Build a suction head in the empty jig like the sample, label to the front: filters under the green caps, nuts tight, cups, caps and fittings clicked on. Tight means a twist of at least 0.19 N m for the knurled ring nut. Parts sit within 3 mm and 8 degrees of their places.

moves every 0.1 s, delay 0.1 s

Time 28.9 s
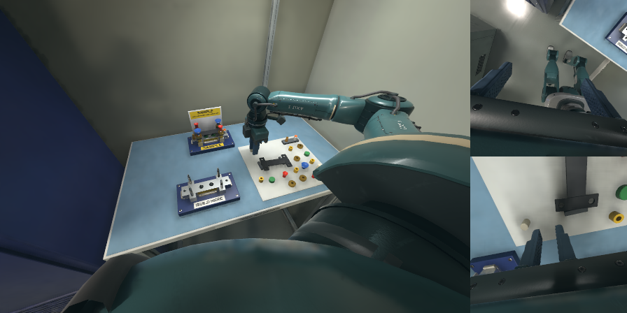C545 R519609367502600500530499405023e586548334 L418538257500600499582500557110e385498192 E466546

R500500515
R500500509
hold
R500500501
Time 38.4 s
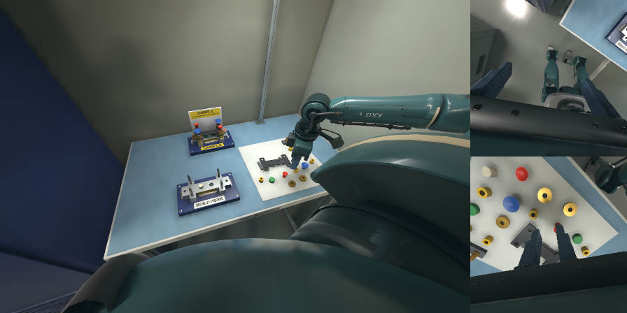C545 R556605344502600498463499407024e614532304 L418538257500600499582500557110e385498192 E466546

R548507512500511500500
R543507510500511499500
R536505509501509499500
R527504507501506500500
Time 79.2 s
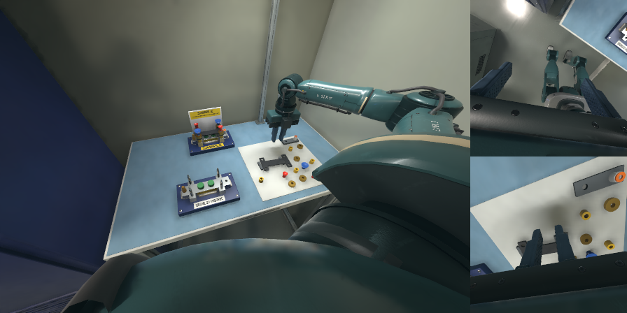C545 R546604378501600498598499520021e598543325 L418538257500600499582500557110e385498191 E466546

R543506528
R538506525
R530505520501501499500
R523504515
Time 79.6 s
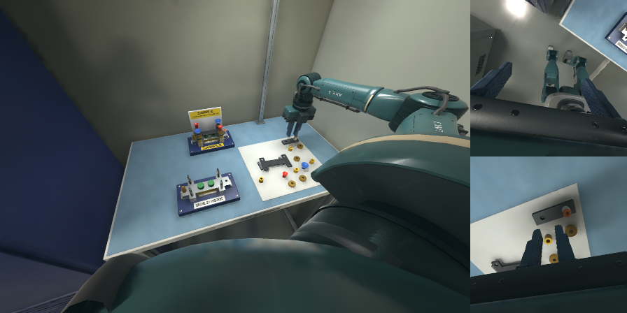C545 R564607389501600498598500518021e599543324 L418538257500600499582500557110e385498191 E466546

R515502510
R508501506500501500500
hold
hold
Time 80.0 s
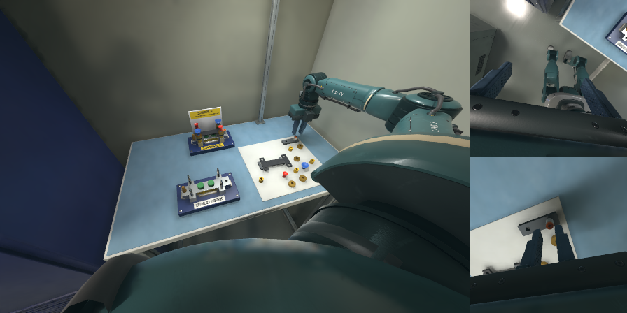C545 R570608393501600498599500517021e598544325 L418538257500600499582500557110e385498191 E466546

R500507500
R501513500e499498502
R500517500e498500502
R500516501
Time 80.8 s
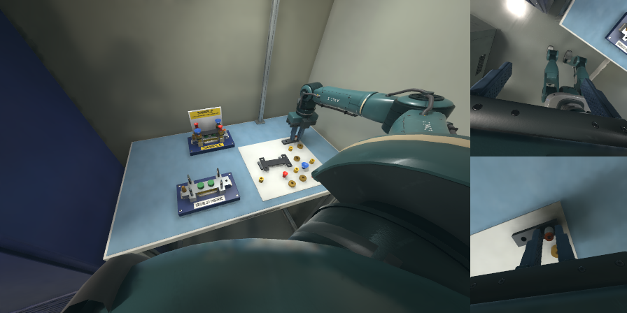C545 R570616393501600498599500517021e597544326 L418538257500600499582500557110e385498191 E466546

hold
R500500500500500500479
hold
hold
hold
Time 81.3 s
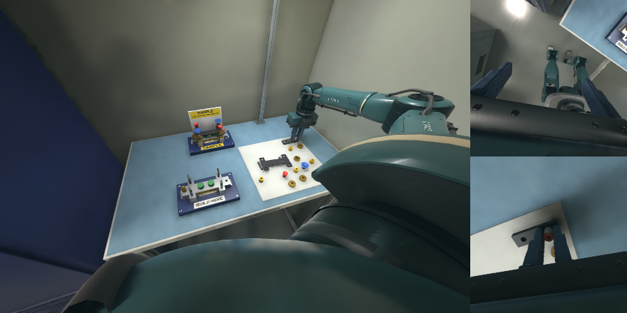C545 R570616393501600498599499517014e597544326 L418538257500600499582500557110e385498191 E466546

hold
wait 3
R499493500
R497485498
R490476493
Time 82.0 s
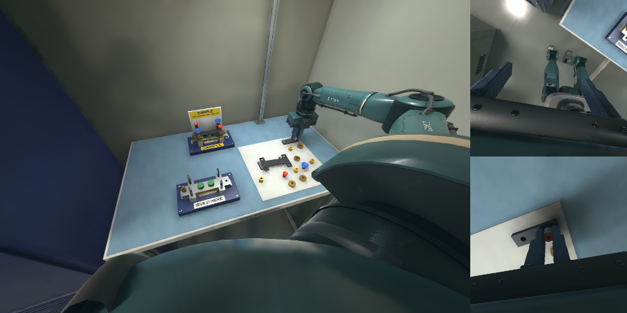C545 R570615393501600498599499517013e597544326 L418538257500600499582500557110e385498191 E466546

R484471486500499500500
R475475478
R465482471499499500500
R460486468499498500500
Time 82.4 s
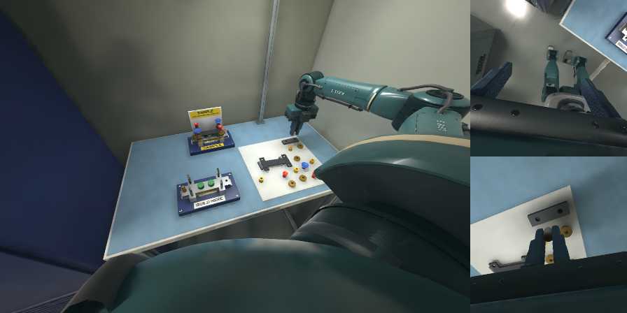C545 R563605387501600499598499518013e600541323 L418538257500600499582500557110e385498192 E466546

R459489467500498500500
R459490466500498501500
R458490466499498501500
R459490466499498500500
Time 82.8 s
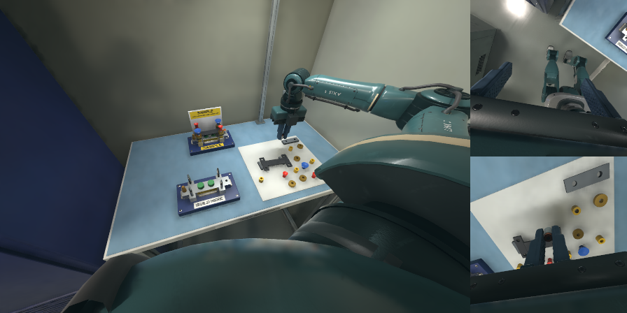C545 R545599373502600499598499521013e601541323 L418538257500600499582500557110e385498192 E466546

R458490466500497500500
R458490466500497500500
R459490466499498500500e480500517
R458489465499498501500e476501518
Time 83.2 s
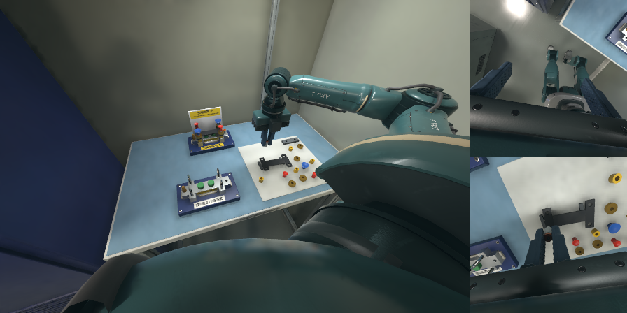C545 R527594358502600500597498525013e595543328 L418538257500600499582500557110e385498192 E466546

R459489466500497501500e471503519
R459490465499497500500
R460491467499498500500
R464497470
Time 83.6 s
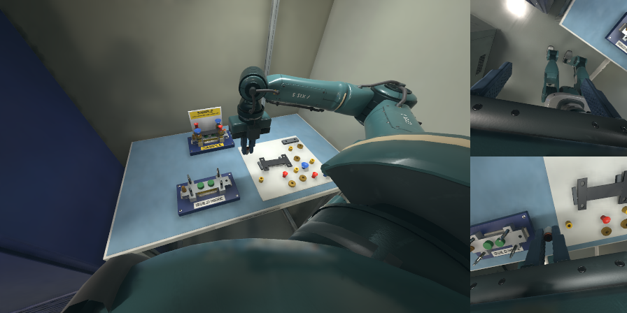C545 R509589343502600500596498528013e583543336 L418538257500600499582500557110e385498192 E466546

R469504474500499500500
R478516482
R486526489
R493531495
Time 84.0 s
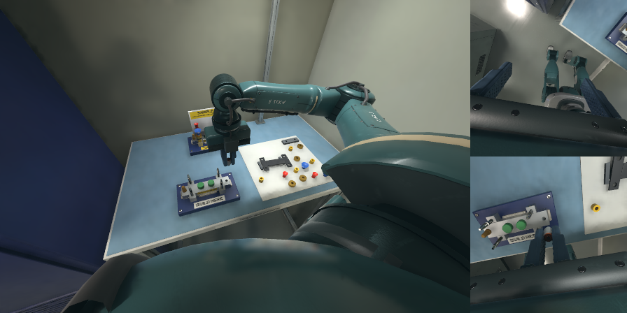C545 R496591332503600501596497530013e569547342 L418538257500600499582500557110e385498192 E466546

R498529498
R500521500
R500512501
R500506500
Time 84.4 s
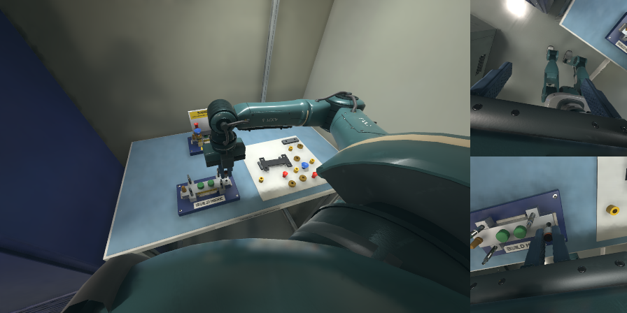C545 R494603330502600500596498530013e567552342 L418538257500600499582500557110e385498191 E466546

R500502500500499500500
hold
hold
hold
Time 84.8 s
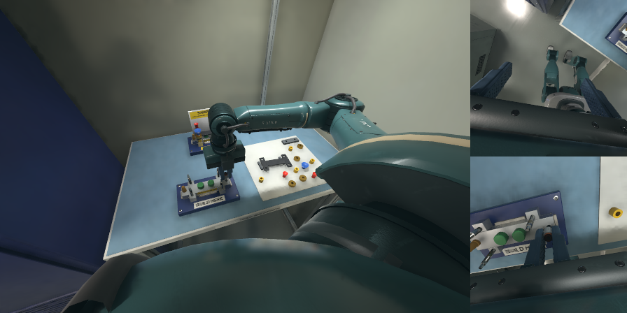C545 R494605330502600500595498530013e568552341 L418538257500600499582500557110e385498191 E466546

hold
R501499499
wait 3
R500501501
R500504501
R500505500
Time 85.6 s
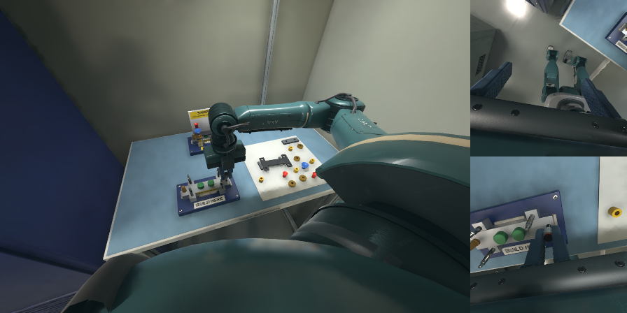C545 R494604330502600500595498530013e568552341 L418538257500600499582500557110e385498191 E466546

R500505500
R499505500
R499505500
R500505500
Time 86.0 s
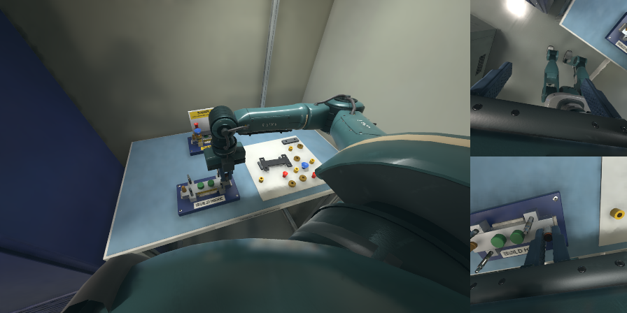C545 R494607330502600500595498530013e568553341 L418538257500600499582500557110e385498191 E466546

R500507500
R500509500
R500512500
R500514500
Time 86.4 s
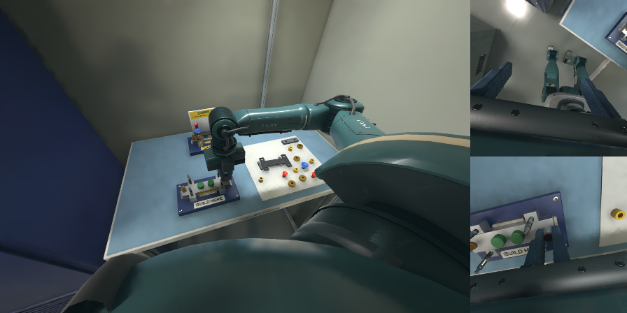C545 R494607331502600501595498530013e568553342 L418538257500600500582500557110e385498192 E466546

R500501501500500500500
R500500501499500500500
hold
hold
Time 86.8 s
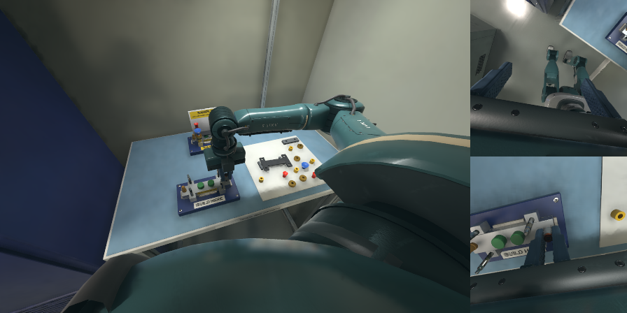C545 R494607330502600501595498530013e568553341 L418538257500600499582500557110e385498191 E466546

hold
hold
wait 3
R500500499
R499500499
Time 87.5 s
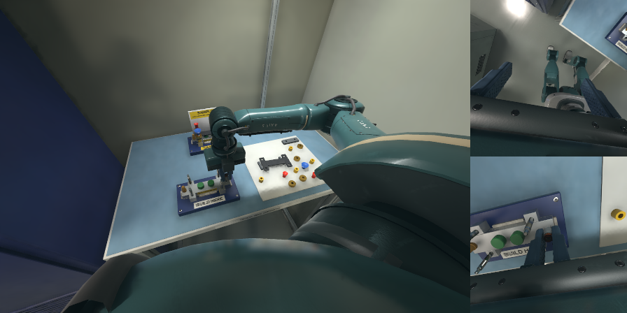C545 R494607330502600500595498530013e568553341 L418538257500600499582500557110e385498191 E466546

R500501499
R501501500
hold
R500501502
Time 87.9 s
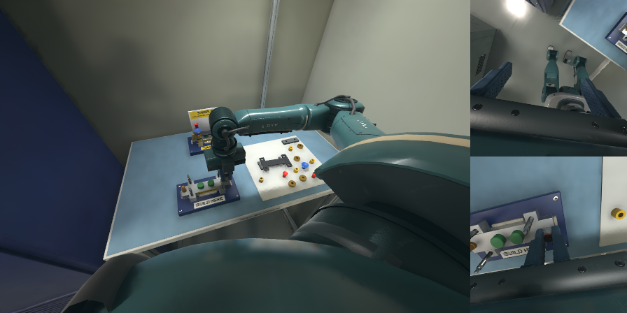C545 R494607330502600500595498530013e568553341 L418538257500600499582500557110e385498192 E466546

hold
R499501502
R499501500
R499501499
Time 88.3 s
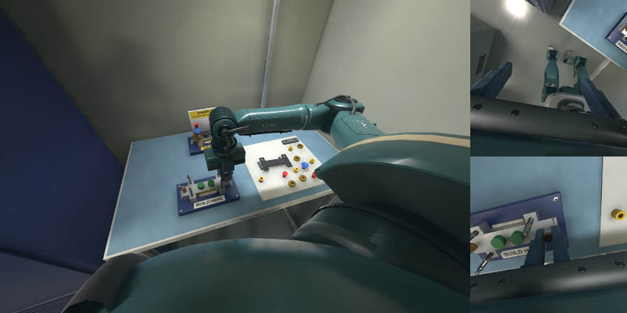C545 R494607330502600500595498530013e568553341 L418538257500600499582500557110e385498192 E466546

R499503500
R500505500
R500506500
R500506500
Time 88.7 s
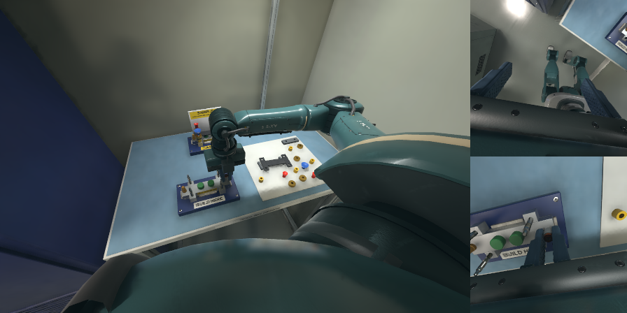C545 R494608330502600501595498530013e568554341 L418538257500600499582500557110e385498192 E466546

R500506501
R500499500
R500499500
hold
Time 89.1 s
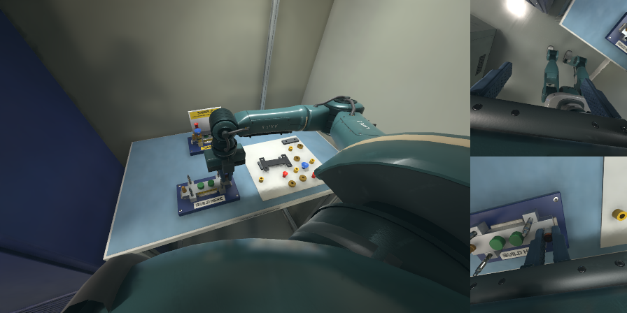C545 R494608330502600500595498530013e568554341 L418538257500600499582500557110e385498191 E466546

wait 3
R500501501
R499502501
R499504501
R500505501
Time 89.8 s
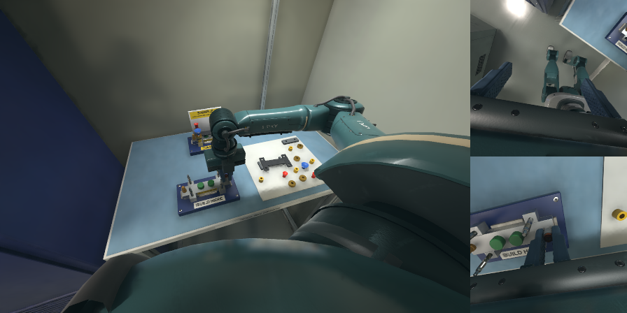C545 R494608330502600500595498530013e568554341 L418538257500600499582500557110e385498192 E466546

R500505501
R500500501
hold
hold
hold
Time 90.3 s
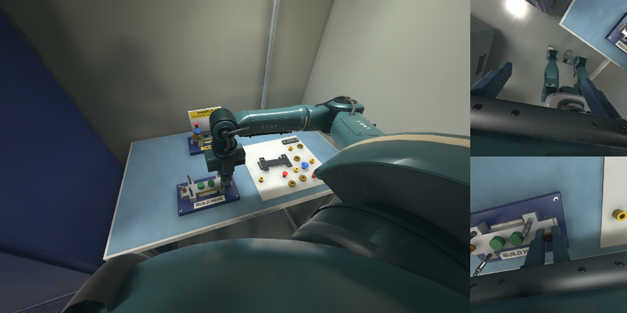C545 R494608330502600500595498530013e568554341 L418538257500600499582500557110e385498192 E466546

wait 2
R499504501
R499507501
R500510501
R500512501
hold
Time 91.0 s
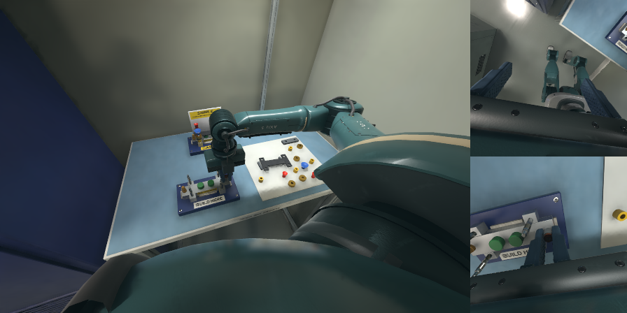C545 R494609331502600501595498530013e568554341 L418538257500600500582500557110e385498192 E466546

hold
R499503501
R499499501
R499498501
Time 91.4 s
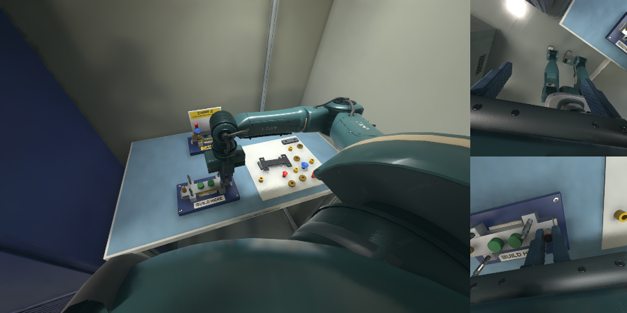C545 R494609330502600501595498530013e568554341 L418538257500600499582500557110e385498192 E466546

hold
hold
R499498501
hold
hold
R500500500500500500500
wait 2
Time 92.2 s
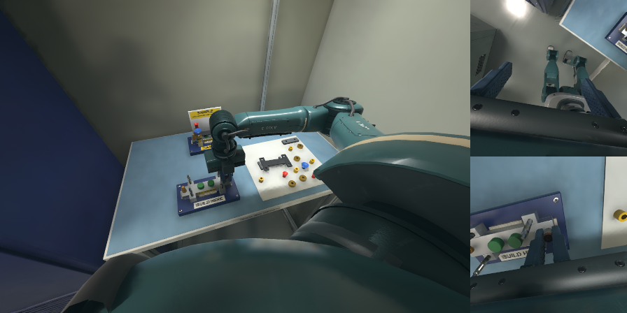C545 R494609330502600500595498530013e568554341 L418538257500600499582500557110e385498191 E466546

hold
R500500500500500500510
R500500500500500500509
hold
hold
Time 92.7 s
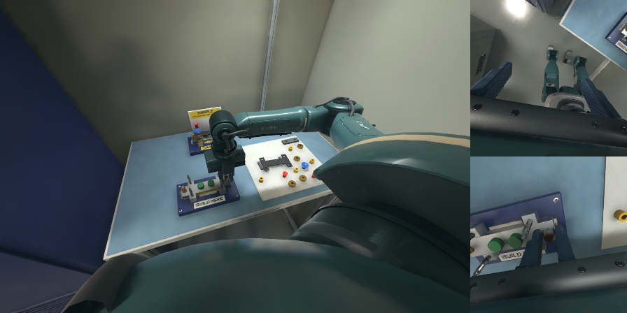C545 R494609330502600500595498530022e568554341 L418538257500600499582500557110e385498191 E466546

R500497500
R500491500
R500483500
R499474500
R500470500500500500505
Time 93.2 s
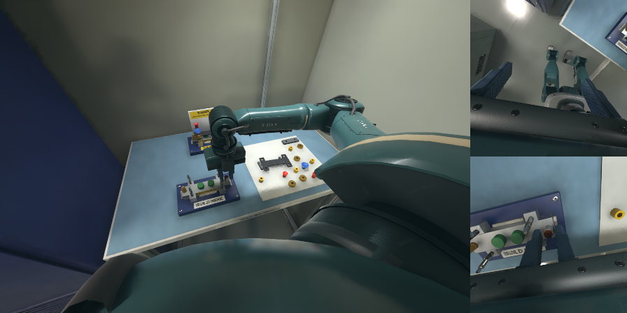C545 R494605330502600500595498530022e568553341 L418538257500600499582500557110e385498191 E466546

R500473500
R502481500
R505492500
R509501502
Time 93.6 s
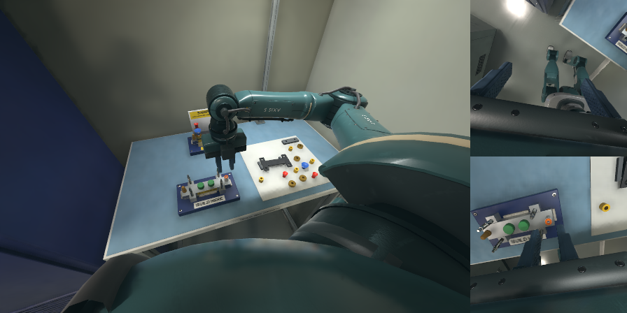C545 R494594330502600500595498530027e567549342 L418538257500600499582500557110e385498192 E466546

R517511504
R527518505
R536522507
R540522508
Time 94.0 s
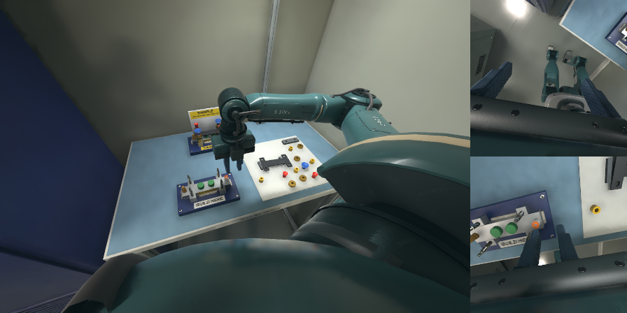C545 R502598332502600500595498530027e576549339 L418538257500600499582500557110e385498191 E466546

R540521508
R535518507
R528515505500499500500
R520511504
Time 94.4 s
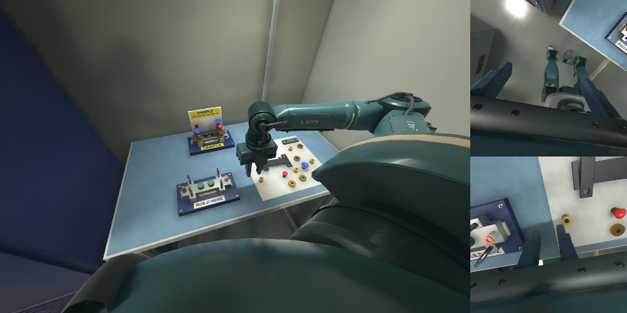C545 R519607335502600499595499530027e593547329 L418538257500600499582500557110e385498191 E466546

R513507502
R508504502
hold
hold
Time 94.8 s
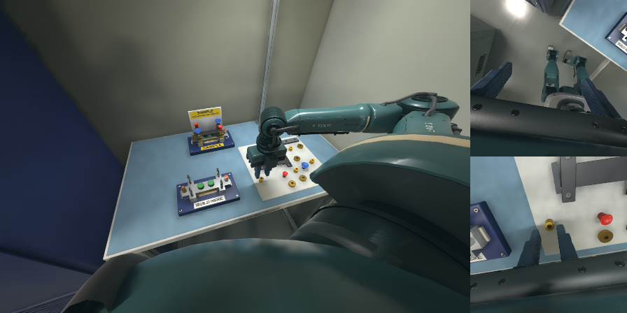C545 R525610336501600499595499531027e598545325 L418538257500600499582500557110e385498191 E466546

hold
R500505500
R500511500
R500514500
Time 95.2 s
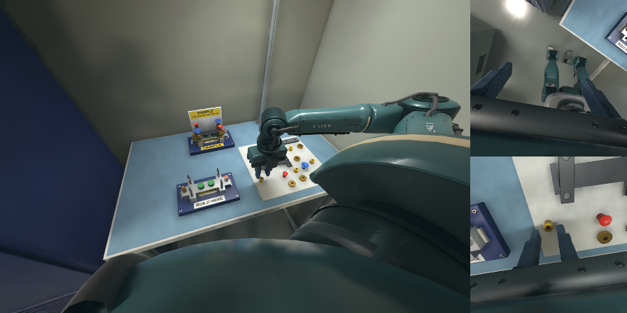C545 R525611336501600499595499531027e598545325 L418538257500600499582500557110e385498192 E466546

R499514501
R500512500
R500507500
R500503500
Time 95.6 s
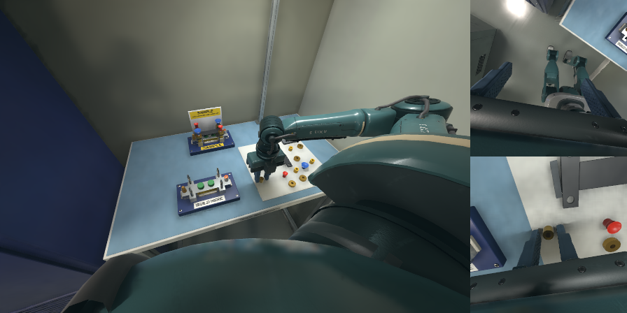C545 R525617336502600499595499531027e597546325 L418538257500600499582500557110e385498191 E466546

hold
hold
R500500500500500500474
hold
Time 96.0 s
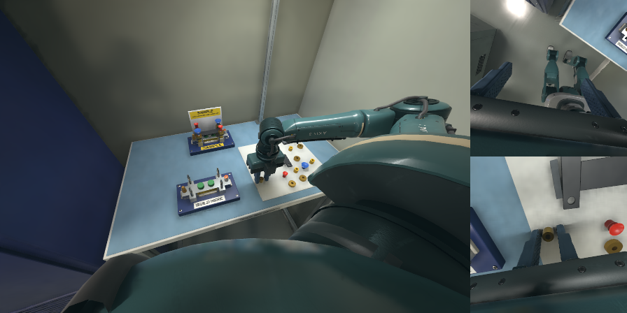C545 R525618336501600499595499531027e597547325 L418538257500600499582500557110e385498191 E466546

hold
hold
hold
hold
R499494500
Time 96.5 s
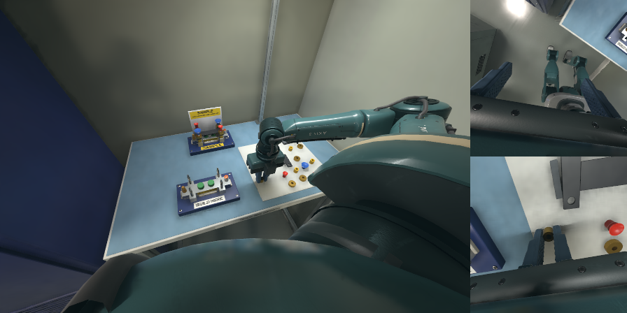C545 R525618336501600499595499531016e597547325 L418538257500600499582500557110e385498191 E466546

R497487499
R489478498
R479471497
R468471495
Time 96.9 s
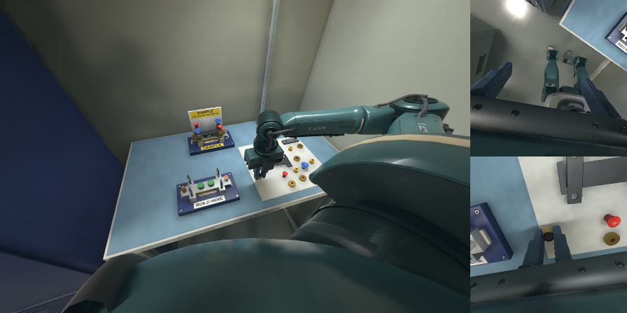C545 R522611336501600499595499531016e596546326 L418538257500600499582500557110e385498192 E466546

R461474494e464505525
R458476493e457502526
R456477493
R454481493
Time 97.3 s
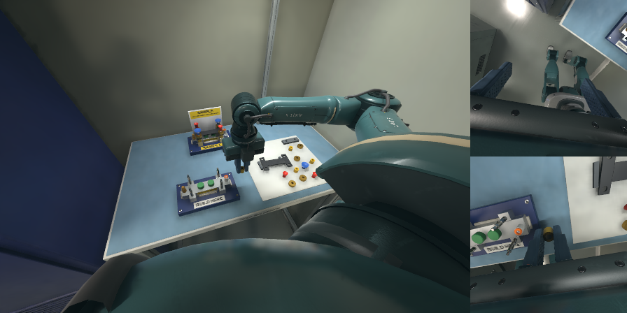C545 R505599333502600500595498531016e582548336 L418538257500600499582500557110e385498191 E466546

R452485493
R452490493
R453494493
R455497493
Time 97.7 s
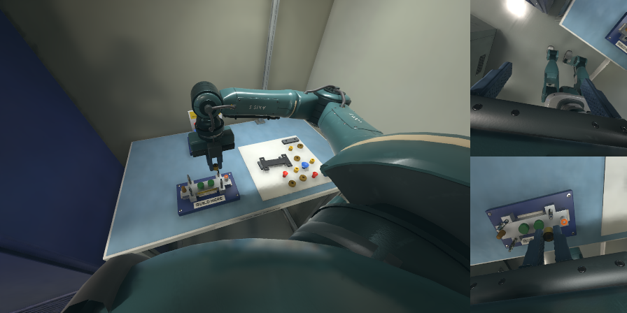C545 R484593330502600500595498531016e559549344 L418538257500600499582500557110e385498192 E466546

R459498494
R466500495
R475503496
R486506498
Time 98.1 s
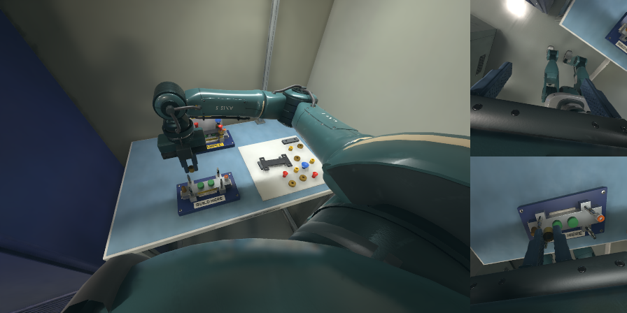C545 R467592328502600500595498531016e540549345 L418538257500600499582500557110e385498192 E466546

R494507499
R498504500
R499501500
hold
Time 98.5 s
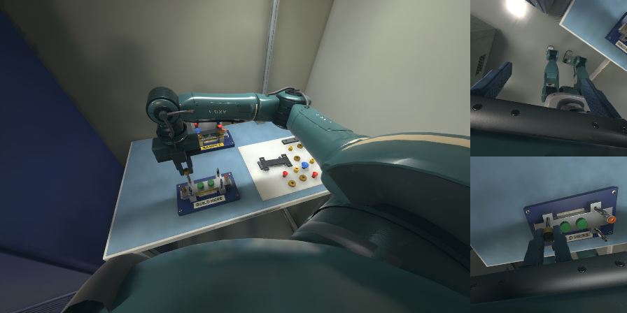C545 R464594327502600501595498531016e536550345 L418538257500600499582500557110e385498191 E466546

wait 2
R500502500
R499505499
R499506499
R500505500
